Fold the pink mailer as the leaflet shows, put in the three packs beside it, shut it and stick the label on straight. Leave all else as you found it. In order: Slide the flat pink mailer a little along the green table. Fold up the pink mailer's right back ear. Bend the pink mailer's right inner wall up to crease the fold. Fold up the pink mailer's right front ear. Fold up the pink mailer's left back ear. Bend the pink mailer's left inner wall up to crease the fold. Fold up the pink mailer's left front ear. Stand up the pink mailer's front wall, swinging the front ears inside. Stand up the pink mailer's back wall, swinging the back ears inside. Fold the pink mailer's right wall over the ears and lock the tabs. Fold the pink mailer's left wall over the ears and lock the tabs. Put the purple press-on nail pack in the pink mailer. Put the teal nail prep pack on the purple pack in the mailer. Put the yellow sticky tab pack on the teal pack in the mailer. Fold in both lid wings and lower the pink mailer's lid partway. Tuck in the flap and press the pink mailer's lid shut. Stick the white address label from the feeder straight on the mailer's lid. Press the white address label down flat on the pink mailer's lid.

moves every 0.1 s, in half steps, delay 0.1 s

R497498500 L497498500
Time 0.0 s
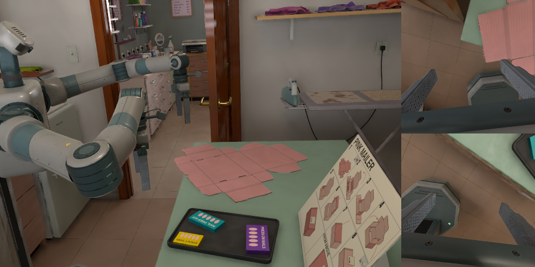C519 R446625506500600500532500405128e437575424 L472617645500600500532500405128e396561682

R497494500 L497494500
R499486501e503488503 L497486500e504490496
R499472501e503474503 L497472500e503476497
R499456501e503460503 L497458500e503462497
R496444501e503452503 L497444500e504452496
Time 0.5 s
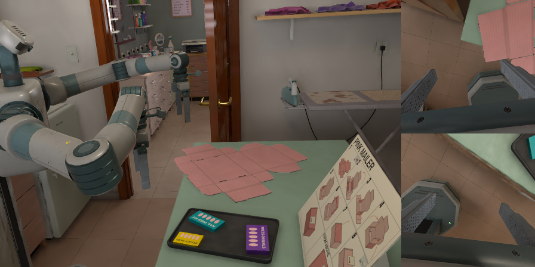C519 R446623506500600500532500405128e437573424 L472615645500600500532500405128e396559682

R496436501e504448504 L496436501e504446496
R497436500e504446504 L499436501e504444496
R497442500e503446503 L499442501e504446496
R497444500e503446503 L497444500e504448496
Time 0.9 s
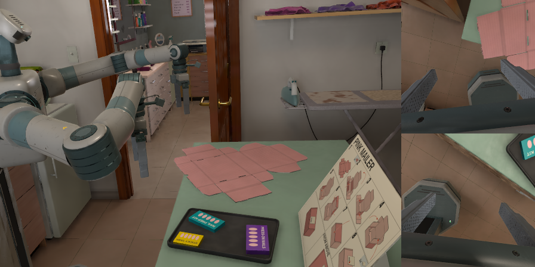C519 R446612506500600500532500405128e437564424 L472605645500600500532500405128e396549681

R497448500e503450503 L497448500e503452497
R499448501e503450503 L496448501e503452497
R497448500e503452503 L496448501e503452497
R497450500e503454503 L497452500e503454497
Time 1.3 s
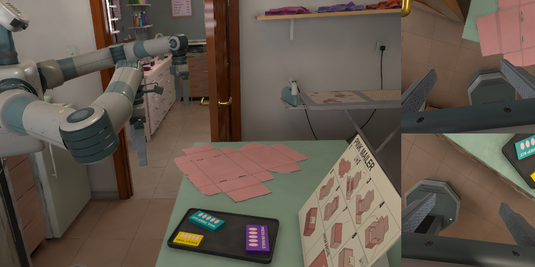C519 R446603506500600500532500405128e437554424 L472595645500600500532500405128e396540681

R497448500e503452503 L497450500e504452496
R497450500e503454503 L497450500e504454496
R499452501e503456503 L497452500e504456496
R497454503e503456503 L497454500e503458497
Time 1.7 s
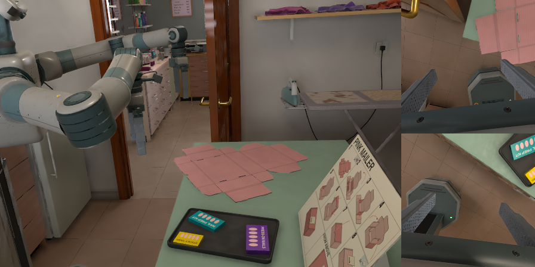C519 R446594506500600500532500405128e437545424 L472587645500600500532500405128e396531681

R496452501e503454503 L497452500e503456497
R496454501e501454501 L497454503e503456497
R497462500e501460501 L497462503e501460499
R497476500e501474501 L496476501
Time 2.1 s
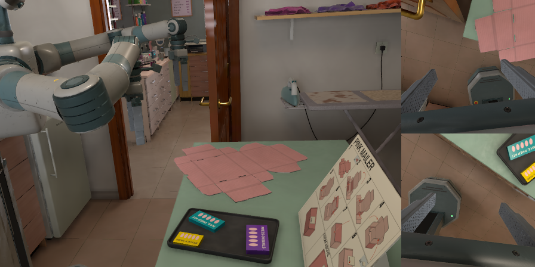C519 R446586506500600500532500405128e437537424 L472578645500600500532500405128e396523681

Re501488501 L497490500e503488497
Le503498497
hold
hold
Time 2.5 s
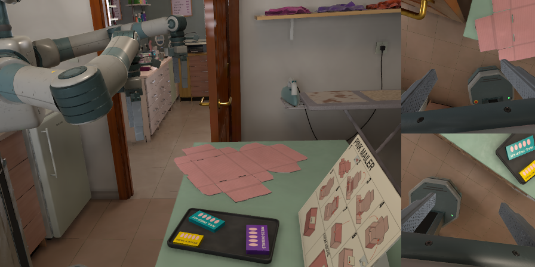C519 R445584506500600500532500405128e437534423 L472576645500600500532500405128e396519682

hold
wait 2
R496496501501502501500
R493496504504504504500
R487494507507506507500
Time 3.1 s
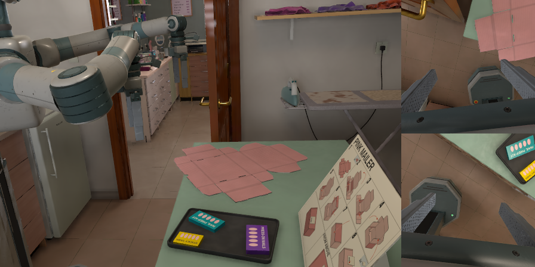C519 R445584506499600500531501405128e437533423 L472576645500600500532500405128e396519682

R483494509510508510500
R477490512514512514500
R475486514519516518500
R472480517521518521500e479514479
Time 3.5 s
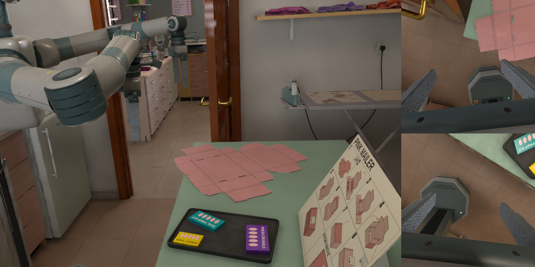C519 R443583508493599508526509404128e435534421 L472576645500600500532500405128e396519682

R471474524524522524500
R468468533527526529500
R465460541531530534500
R464450551534534536500
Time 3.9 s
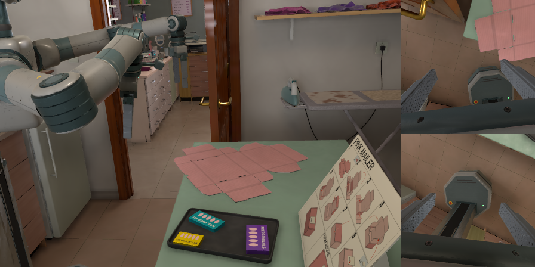C519 R438578512480595525509527404128e431535417 L472576645500600500532500405128e396519682

R464438563537538542500
R467428574537544548500
R474418584536546555500
R478410591534548562500
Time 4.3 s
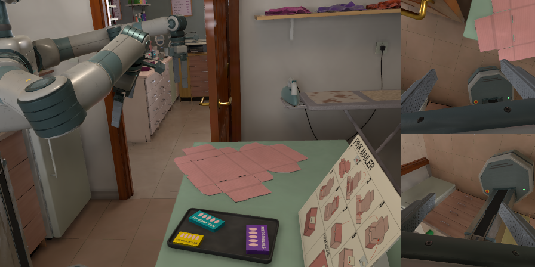C519 R432568523466579551477545414128e426536413 L472576645500600500532500405128e396519682

R487404593533550566500
R494400595532552573500
R504398593528550580500e511510511
R516394592525550589500e516508515
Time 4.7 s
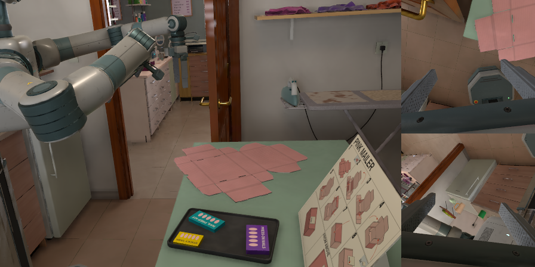C519 R431551540459551576435542437128e426538413 L472576645500600500532500405128e396519682

R532396587522550595500e517508517
R549400582519548600500e520514520
R567408574518548604500e520514520
R585418567515546610500e523514522
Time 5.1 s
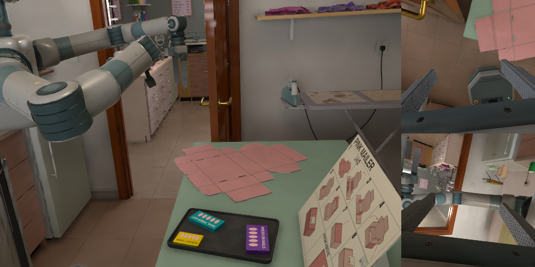C519 R438533555465516592406500465128e429539415 L472576645500600500532500405128e396519682

R602432558515546616500e521510521
R618452548514546620500e521514524
R629474540512546622500
R639498530512544624500
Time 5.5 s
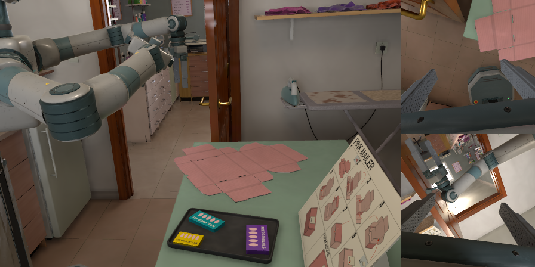C519 R457522564490491599423438487128e432541419 L472576645500600500532500405128e396519682

R642520521512544624500
R640544511512546624500
R634562503514546623500
R624578493512548622500
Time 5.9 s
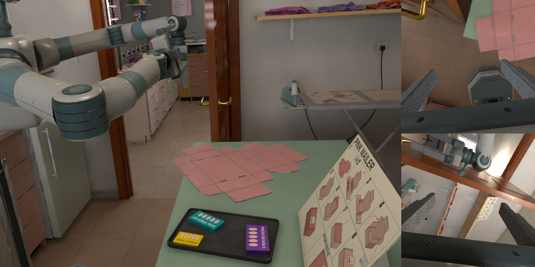C519 R482526567526489596485401493128e436542422 L472576645500600500532500405128e396519682

R609588486512548619500e524498529
R592592478511550614500e524484527
R570592471509552610500e526474528
R551590466507552605500e524470527
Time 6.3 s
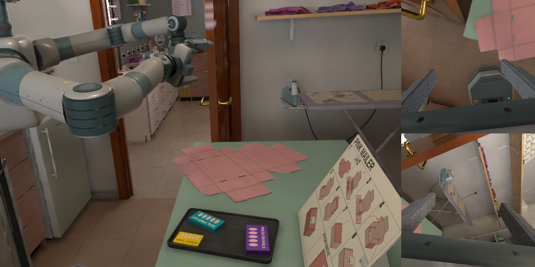C519 R502542564553511584551416479128e439542427 L472576645500600500532500405128e396519682

R529584462504552599500e524464529
R508576460501550591500e523460525
R490568456498548585500e521456527
R474562452494548578500e519456527 Le504506496
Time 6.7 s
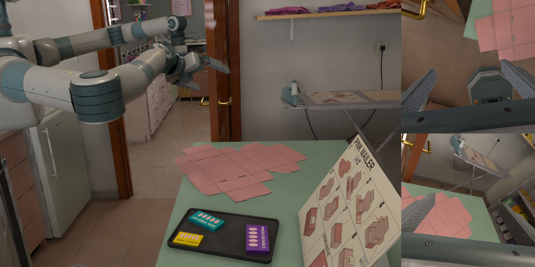C519 R507557557561543567579458455128e443536430 L472576645500600500532500405128e396519682

R461550451491546572500e517454525
R449544450488544567500e514452523
R440538447486542562500e513456524
R434530447484540557500e512458523
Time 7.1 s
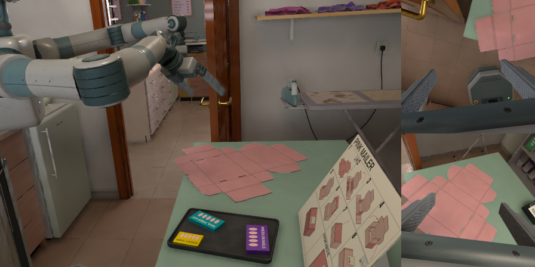C519 R500566549552571548574491434128e445529434 L472576645500600500532500405128e396519682

R430520445482538552500e510460521
R429512447481534548500e509462520
R429506447481532543500e507466518
R430500451481528537500e506468517
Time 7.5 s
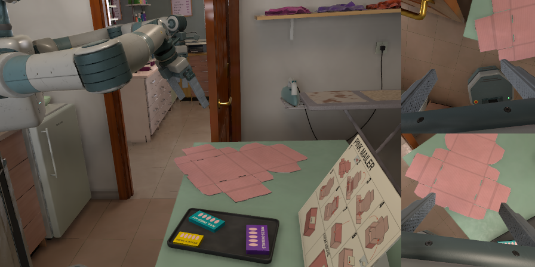C519 R488570539535589530558505419128e446521436 L472576645500600500532500405128e396519682

R436496454479526533500e507472518
R440492458480524528500e506472517
R446490461482520524500e504474516
R452488464485518521500
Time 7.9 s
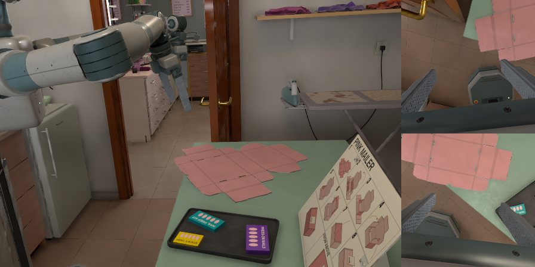C519 R477570531521597515543505410128e447516438 L472576645500600500532500405128e396519682

R457488469486514517500
R466488475487512516500
R472490480489508511500
R480492486493506507500
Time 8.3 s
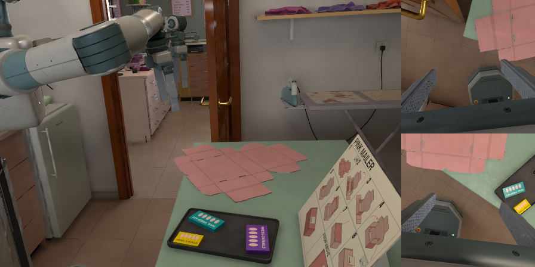C519 R471568526511599506534502406128e446513439 L472576645500600500532500405128e396519682

R486494492496504504500
hold
hold
hold
hold
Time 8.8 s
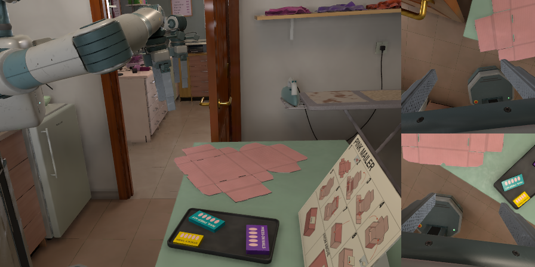C519 R469567524508600503532500405128e447512439 L472576645500600500532500405128e396519682

hold
R496496501
hold
R494496500
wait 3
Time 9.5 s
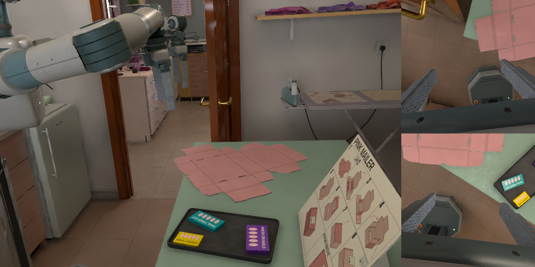C519 R468567524508600503532500405128e447511439 L472576645500600500532500405128e396519682

B501499500
B507492498
B517480496
B526469495
B531462494
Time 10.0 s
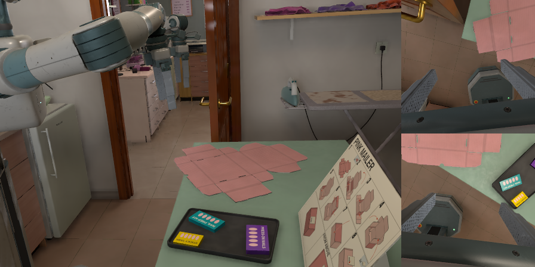C519 R471566522509600502531499405128e450511436 L475575643501600499531499405128e401519679

B531462493
R497498497 B526468493
B517479496
B508491498
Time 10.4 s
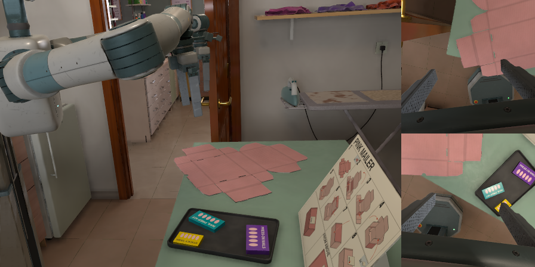C519 R491568506508600503529501404128e465512423 L498577627499600501529501404128e421519666

B507492499
B515483497
B526471495
B533464493
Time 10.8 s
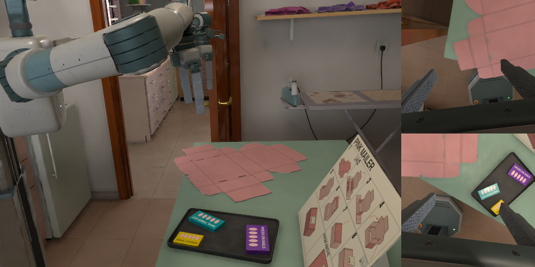C519 R492565504510600502529499404128e471511418 L500575625501600499529499404128e427519662

B534462492
B529467493
B520478496
hold
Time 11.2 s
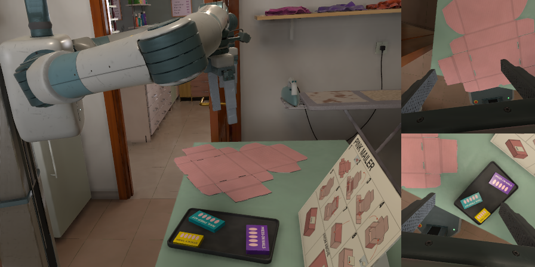C519 R515569487507600503526501404128e486512405 L525577607499600501527501404128e449519649

hold
hold
hold
hold
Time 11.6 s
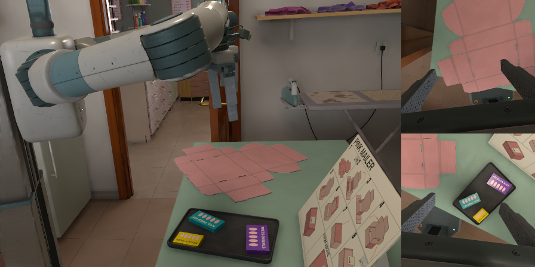C519 R513566488509600502527500404128e488511404 L523575609500600500527500404128e450519649

hold
hold
hold
hold
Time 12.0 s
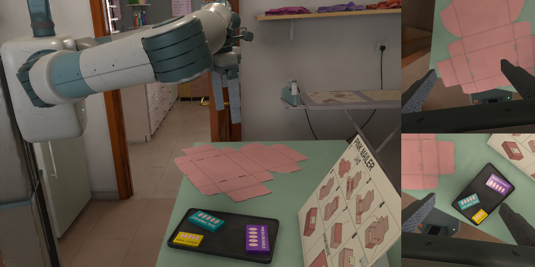C519 R515568486508600502526500404128e488512403 L526576607499600500527500404128e451519648

hold
hold
hold
hold
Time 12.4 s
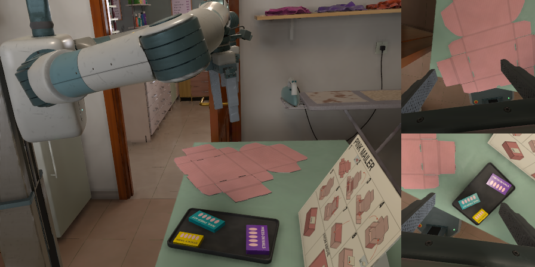C519 R514567487509600502526500404128e488511403 L525576607500600500527500404128e451519648

R513518501 L490520493500498500500
R528538503499500501460 L482546487
R548568505500500503460 L474576480500496500500
R564586507499500504460 L472594478500494500500
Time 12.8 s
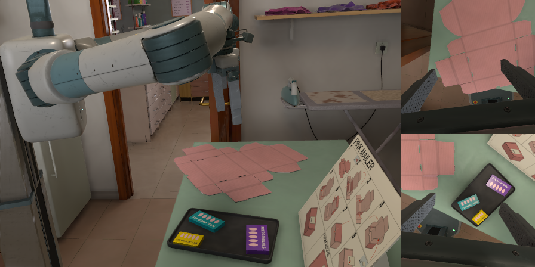C519 R517570486508600502526500404122e489513404 L524579606500600500527500404128e451521648

R574598505499500504460 L467606473500494500500
R576600505499500504460 L464612471500494500500e497556509
R575602504499500501460e526544537 L463614469499494499500
R574602505499500501460 L464614468499492499500
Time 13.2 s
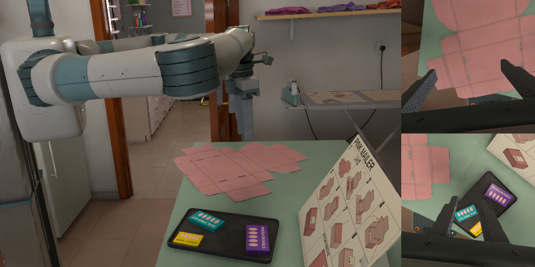C519 R529586487504600501527500404042e493522408 L519597602500600501531501405128e449531651

R575602506499500501488 L463614469500492500500
R576602505 L463614469500492500500
R576602505499500501500 L466612469500494500500
R574596505500500503500 L467606471499494499500
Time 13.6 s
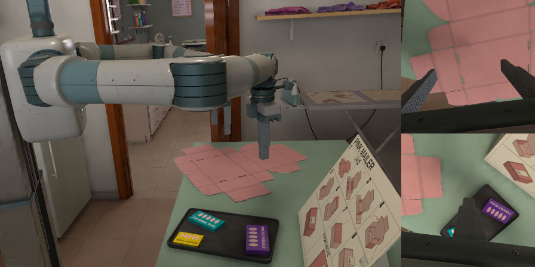C519 R543605488502600500526500404000e497530415 L513618596500600501535501406128e449541651

R562582505 L471590475
R550562504500500500500 L476572479499496499500e501538490
R528536503e512518534 L484542487e503522491
R513514501 L491518494500498500500
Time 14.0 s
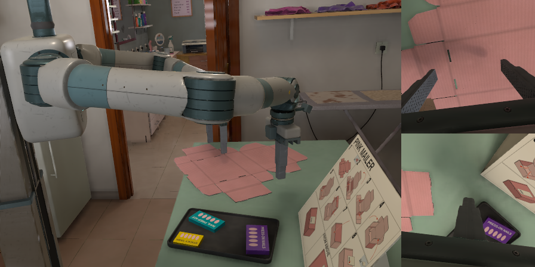C519 R555621488499600500526500404000e501538423 L508635592500600500538500408128e448551650

L496502499
hold
hold
hold
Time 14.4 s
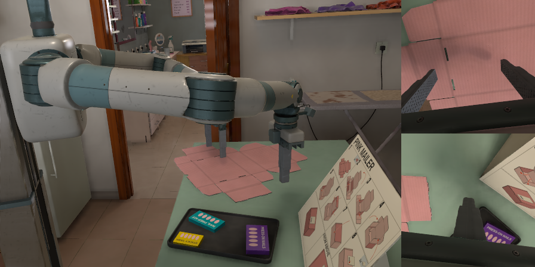C519 R556623489500600500526500404000e502539424 L507638591500600500539500408128e448552649

hold
L496496501
hold
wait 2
L499522501
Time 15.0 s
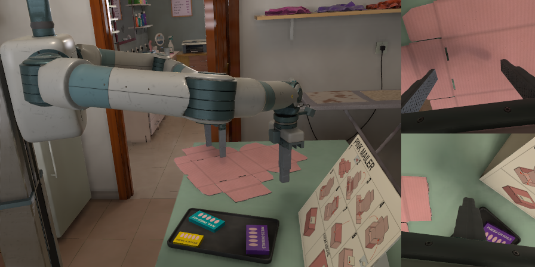C519 R556623489500600500526500404000e502539424 L507637591500600500539500408128e448552650

L499544501
L497558500
L497554500
L499546499
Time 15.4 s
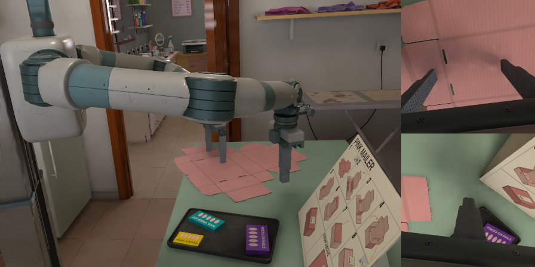C519 R557623489500600500526500404000e502539424 L507645591500600500539500408128e448556649

L497538500
L497522500
L500518500500502500500
L515518487499504501500
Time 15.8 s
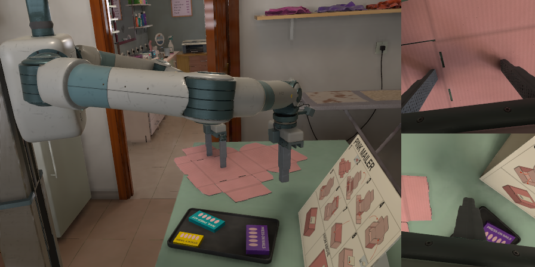C519 R556622488500600500526500404000e502539424 L507649591500600500539500408128e447559648

L532518473499508501500
L549518459500512500500e543508444
L558518450500514500500
L559518446500516500500
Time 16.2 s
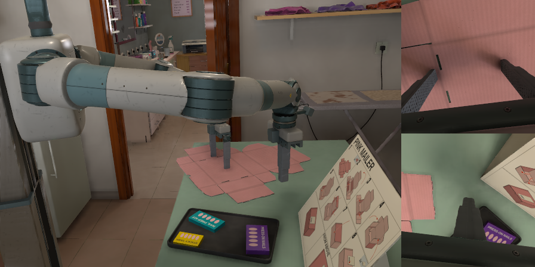C519 R556622489500600500527500404000e502539425 L513649587500600500535500406128e451560643

L559518446500514500500
L552518450500514500500
L549518453500512500500
L532518467
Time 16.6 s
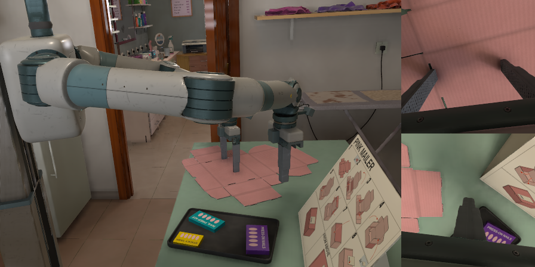C519 R556622489500600500526500404000e502539425 L522649579500600500528500404128e459560632

hold
hold
hold
L499518496500502500500
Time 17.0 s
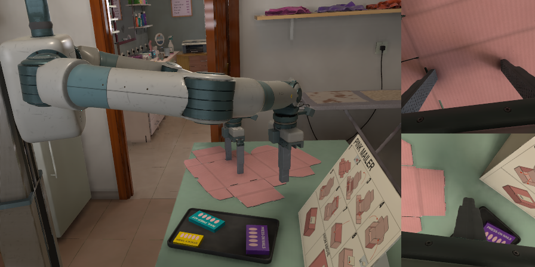C519 R556623489500600500526500404000e502539425 L525649576500600500526500403128e461560627

R499502504 L499514496
R504512521 L500498497
R509524545500496500500 L497480497
R516538572500494500500 L483468506500496500500
R518546593500492500500 L465460519500490500500e485472538
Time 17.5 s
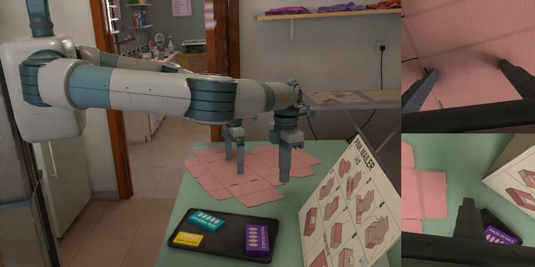C519 R557625491500600500527500404000e503540428 L526649575499600500525500403128e461560628

R516554606499492499500 L447472532499484499500e475480551
R517556612499492499500 L442490533499484499500e469492551
R519558609499492499500 L456512524500486500500e475510531
R522558603500492500500 L476526513
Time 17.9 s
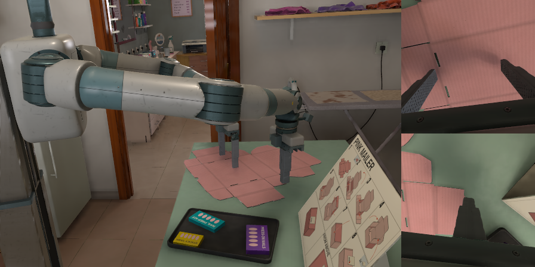C519 R561634509499600500532500405000e507546446 L519644580500600500533500406128e457556636

R518550588501494499500 L490536504
R513540569501496499500 L496536501
R507522541 L496524499
R502508518500498497500
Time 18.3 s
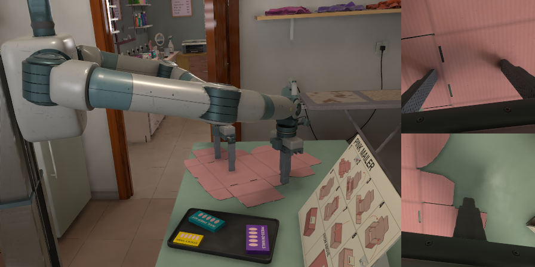C519 R565643525499600500535500406000e507553467 L516649582500600500536500407128e455559638

hold
R500500500
hold
hold
